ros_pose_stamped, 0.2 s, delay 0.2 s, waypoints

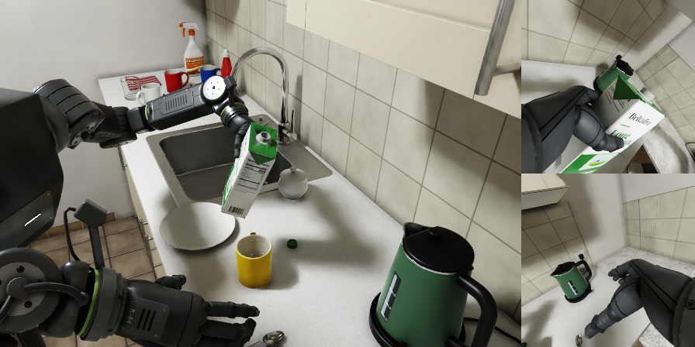R 473 -10 338, 11 79 -60, 98 -17 -4, 81, tips 13 -10 103, 18 89 104, 3 90 105, -11 90 102, -24 88 86. L 358 400 280, 23 -92 -31, -87 -34 36, 53, tips 11 -8 104, 18 -74 105, 3 -74 106, -10 -75 102, -23 -74 91. Camera 640 -293 706, -30 79 -53, 94 35 -1
right_pose: {position: {x: 0.4730, y: -0.0096, z: 0.3378}, orientation: {x: -0.690, y: -0.570, z: -0.330, w: 0.300}}
right_gripper: {position: 0.0806}
right_thumb: {thumb_x: 0.0125, thumb_y: -0.0103, thumb_z: 0.1033}
right_index: {index_x: 0.0178, index_y: 0.0890, index_z: 0.1043}
right_middle: {middle_x: 0.0033, middle_y: 0.0896, middle_z: 0.1053}
right_ring: {ring_x: -0.0106, ring_y: 0.0899, ring_z: 0.1022}
right_little: {little_x: -0.0236, little_y: 0.0878, little_z: 0.0858}
left_pose: {position: {x: 0.3583, y: 0.4002, z: 0.2805}, orientation: {x: 0.721, y: -0.364, z: 0.385, w: 0.446}}
left_gripper: {position: 0.0531}
left_thumb: {thumb_x: 0.0108, thumb_y: -0.0082, thumb_z: 0.1045}
left_index: {index_x: 0.0178, index_y: -0.0736, index_z: 0.1052}
left_middle: {middle_x: 0.0033, middle_y: -0.0742, middle_z: 0.1057}
left_ring: {ring_x: -0.0104, ring_y: -0.0750, ring_z: 0.1020}
left_little: {little_x: -0.0232, little_y: -0.0743, little_z: 0.0915}

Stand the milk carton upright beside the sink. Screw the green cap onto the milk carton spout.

right_pose: {position: {x: 0.4730, y: -0.0106, z: 0.3373}, orientation: {x: -0.690, y: -0.570, z: -0.330, w: 0.300}}
left_pose: {position: {x: 0.4754, y: 0.3159, z: 0.2405}, orientation: {x: 0.624, y: -0.521, z: 0.451, w: 0.369}}
left_gripper: {position: 0.0391}
left_thumb: {thumb_x: 0.0142, thumb_y: -0.0327, thumb_z: 0.1005}
left_index: {index_x: 0.0175, index_y: -0.0593, index_z: 0.1044}
left_middle: {middle_x: 0.0034, middle_y: -0.0638, middle_z: 0.1045}
left_ring: {ring_x: -0.0104, ring_y: -0.0714, ring_z: 0.1020}
left_little: {little_x: -0.0229, little_y: -0.0725, little_z: 0.0915}
